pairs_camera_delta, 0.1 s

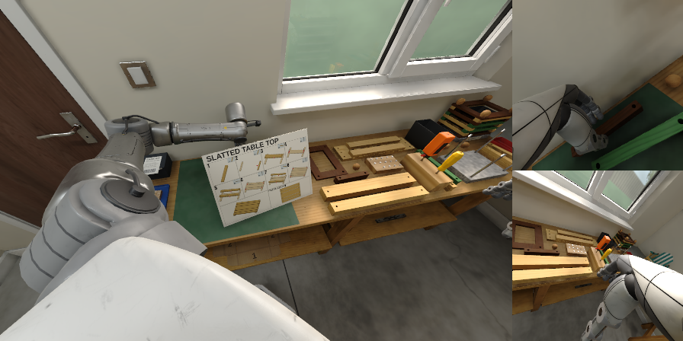R 566 93 396, 0 66 75, 56 -62 55, 104, tips 9 -10 133, 25 112 135, 7 113 135, -11 113 131. L -71 -122 859, 3 77 64, 17 63 -76, 30, tips 15 -27 135, 25 -73 136, 6 -73 135, -11 -74 131. Base. Head 34 49. Camera 669, 0 -66 -75

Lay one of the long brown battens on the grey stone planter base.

R: position x=+0 y=+0 z=+0 | L: position x=-4 y=+3 z=+11 thumb thumb_x=+0 thumb_y=+0 thumb_z=+0 middle middle_x=+0 middle_y=+0 middle_z=+0 ring ring_x=+0 ring_y=+0 ring_z=+0 | base forward=+0 left=+0 turn_left=+0.0
